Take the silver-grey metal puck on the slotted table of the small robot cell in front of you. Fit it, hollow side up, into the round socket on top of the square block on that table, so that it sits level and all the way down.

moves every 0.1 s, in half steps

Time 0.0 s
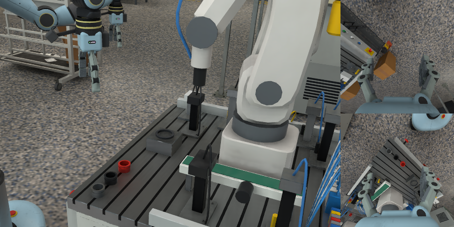C524 R453586477500600499462500593104e397494432 L444604664500600500463500593104e374573636

hold
R500510496500502498500
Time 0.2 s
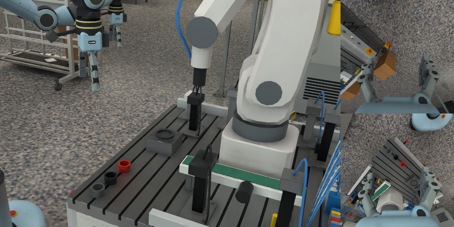C524 R453586477500600499463501593104e397494432 L444604664500600500463500593104e374573636

R501526492502506496500
R503550486503514492500
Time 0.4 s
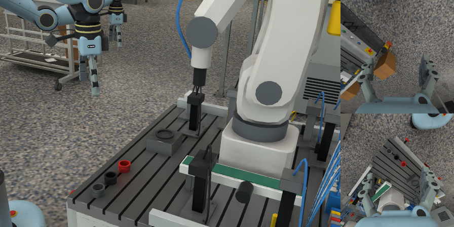C524 R454589476501600500465500594104e397497430 L444604664500600500463500593104e375573636

R504572480503520488500
R504590480503524484500
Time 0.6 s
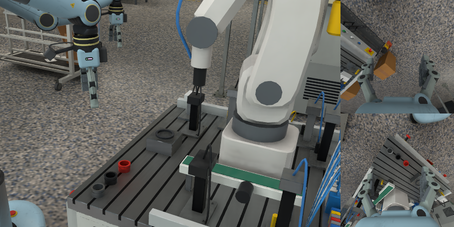C524 R454598474506600501473501596104e396506426 L444604664500600500463500593104e375573636

R504602480502528480486 L498498500
R502604482502530478500e457648466
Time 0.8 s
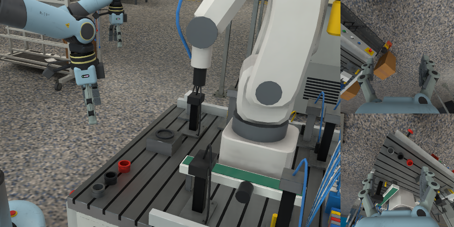C524 R455608472514599501483501599099e393519422 L444604664500600500463500593104e375573636

R501604484502532478468e446660477
R499600484500532478500e439654493
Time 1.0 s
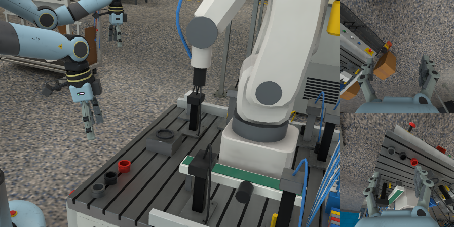C524 R455619470521598500494501600074e388535419 L444604664500600500463500593104e374573636

R499596486500532476477
R497590484498532476500
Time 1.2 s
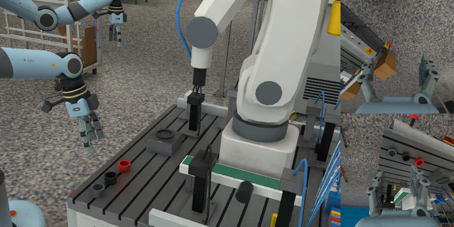C524 R455629468529596497506501600059e381550419 L444604664500600500463500593104e374573636

R493588485498532478491
R494578482498530478500
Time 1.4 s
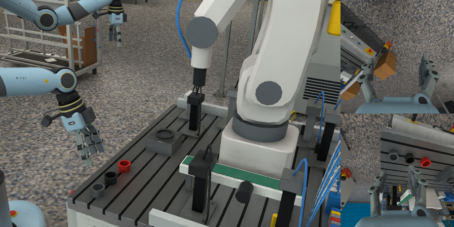C524 R454635467534594494514501599056e375563422 L444604664500600500463500593104e374573636

R498566482496526480500
R503548484497520484500
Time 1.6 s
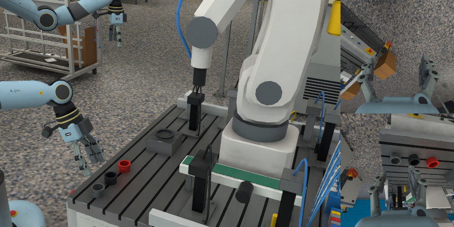C524 R454643465540591490524500597056e369572426 L444604664500600500463500593104e374573636

R501534488497516490500
R499518492497510494500
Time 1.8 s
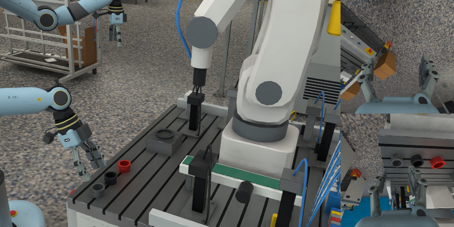C524 R454646464543589487529500596056e366577428 L444604664500600500463500593104e374573636

hold
R500500500500500498500
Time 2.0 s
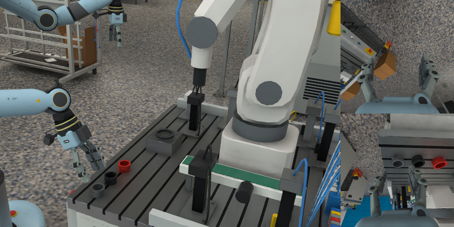C524 R454647463544589486531500595056e365579429 L444604664500600500463500593104e374573636

hold
hold
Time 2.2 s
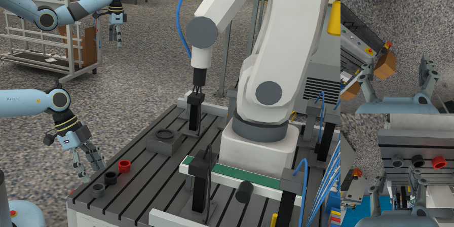C524 R454647464544589486531500595056e365579429 L444604664500600500463500593104e374573636

R506508499
R514520497
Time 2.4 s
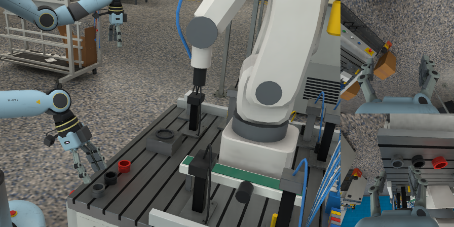C524 R455649463544589486531500595056e365580430 L444604664500600500463500593104e374573636

R518532496500500498500
R516538497
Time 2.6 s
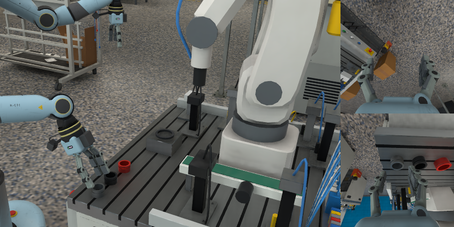C524 R457652463544588486531500595056e364583433 L444604664500600500463500593104e374573636

R512536497
R506530499500500498500
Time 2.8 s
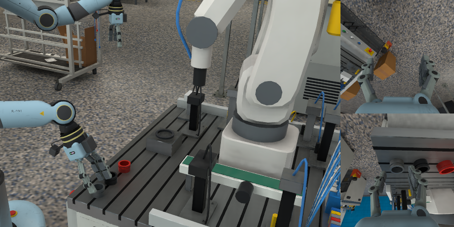C524 R458656463545588486531500595056e364587436 L444604664500600500463500593104e374573636

R504518500
hold
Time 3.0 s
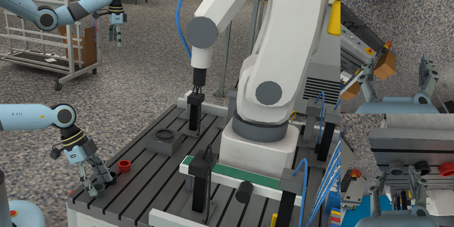C524 R459658463545588486531500595056e363589438 L444604664500600500463500593104e374573636

hold
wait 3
R498498498
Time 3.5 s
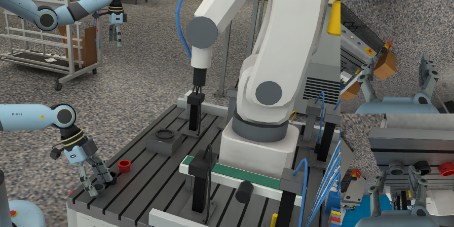C524 R459658463545588486531500595056e363589438 L444604664500600500463500593104e374573636

hold
hold
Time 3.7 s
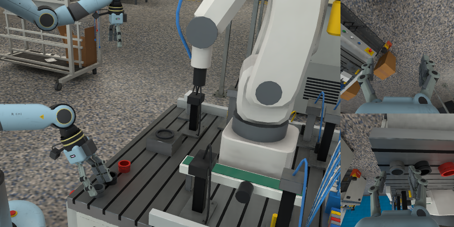C524 R458658462545588486531500595056e363589438 L444604664500600500463500593104e374573636

R500498500500500500471
hold
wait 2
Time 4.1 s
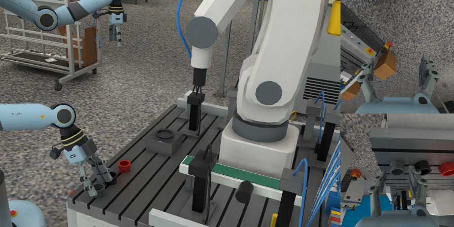C524 R459657462545588486531500595055e363589438 L444604664500600500463500593104e374573636

hold
hold
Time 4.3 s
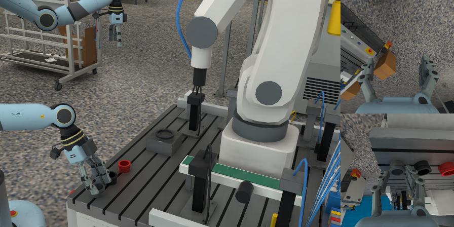C524 R459657462545588486531500595039e363589438 L444604664500600500463500593104e374573636

hold
hold
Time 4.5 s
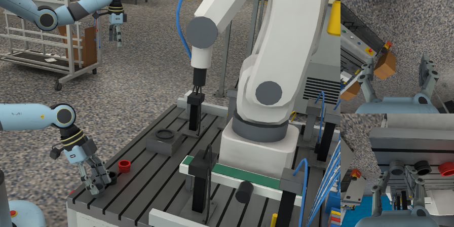C524 R459657462545588486531500595039e363589438 L444604664500600500463500593104e374573636

hold
R500488502
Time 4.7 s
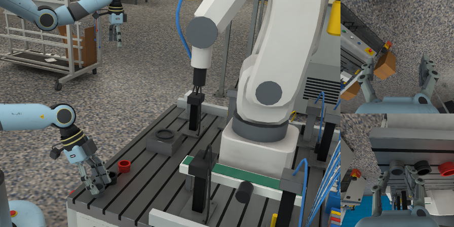C524 R459657462545588486531500595038e363589438 L444604664500600500463500593104e374573636

R502472504
R512452519500498500500
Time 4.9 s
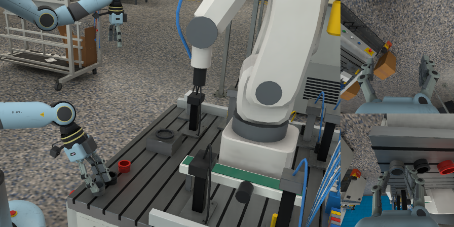C524 R459656463545588486531500595038e364587436 L444604664500600500463500593104e374573636

R523438538500496500500
R539436559500492500500
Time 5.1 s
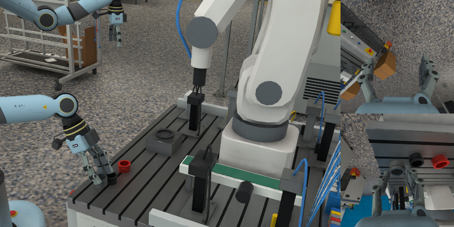C524 R461649466545588486530500596038e366587436 L444604664500600500463500593104e374573636

R551442576500486500500
R556454588500482500500
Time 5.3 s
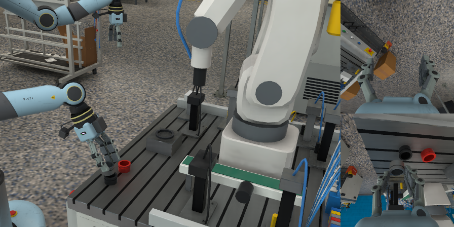C524 R466643474546588488525500597038e371591442 L444604664500600500463500593104e374573636

R558462591500478498500
R560472595500474498500
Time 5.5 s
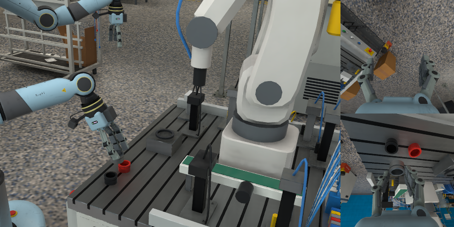C524 R470640481546588491520500598038e375597452 L444604664500600500463500593104e374573636

R560478595500470498500
R560482597500470500500
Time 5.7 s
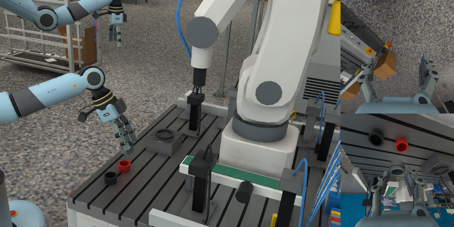C524 R478637493547588496508500600038e380601463 L444604664500600500463500593104e374573636

R560486597500470498500
R560490597500470498500
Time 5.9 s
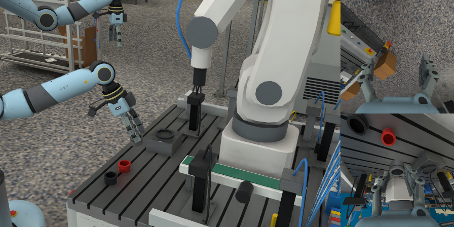C524 R485636503547588501497500600038e386602473 L444604664500600500463500593104e374573636

R560494595500472498500
R560498595500476498500
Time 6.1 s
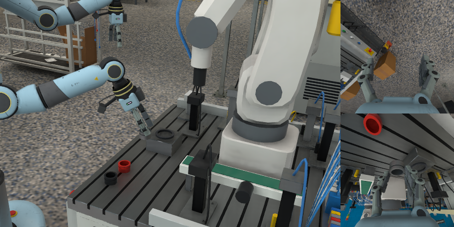C524 R489635510547588505489500599038e392602484 L444604664500600500463500593104e374573636

R560504593502482500500
R553510586502486500500
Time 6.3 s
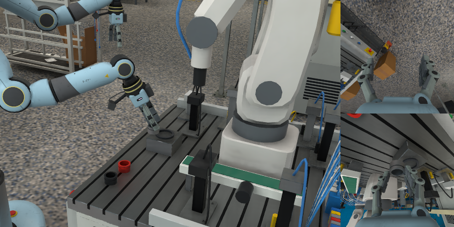C524 R497636523546588509480500598038e397600493 L444604664500600500463500593104e374573636

R546514572500492498500
R532520551500496498500
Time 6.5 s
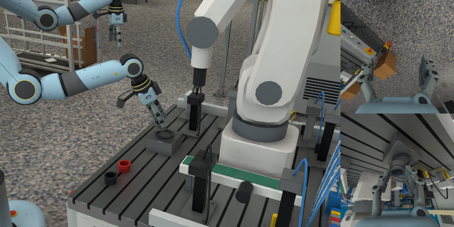C524 R502637531546588511476500597038e401597501 L444604664500600500463500593104e374573636

R521522532
R509518513
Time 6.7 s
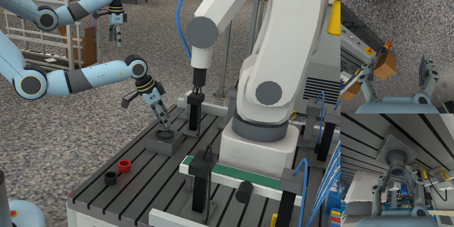C524 R505640535546588511475500597038e403595505 L444604664500600500463500593104e374573636

R502510502
hold
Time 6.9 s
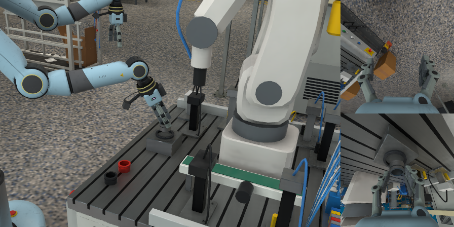C524 R505641536546588511476500597038e404595505 L444604664500600500463500593104e374573636

hold
hold
R500500496
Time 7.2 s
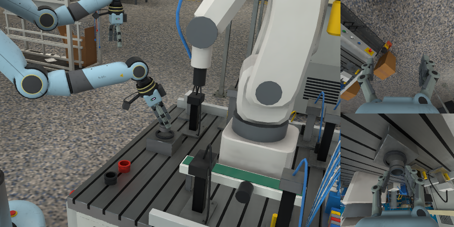C524 R505641536546588511476500597038e404595505 L444604664500600500463500593104e374573636

R499504494
R499506494
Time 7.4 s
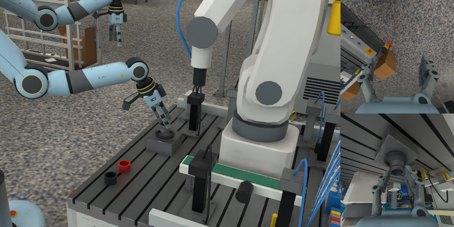C524 R505641535546588511476500597038e404595505 L444604664500600500463500593104e374573636

R497508494
R498508496
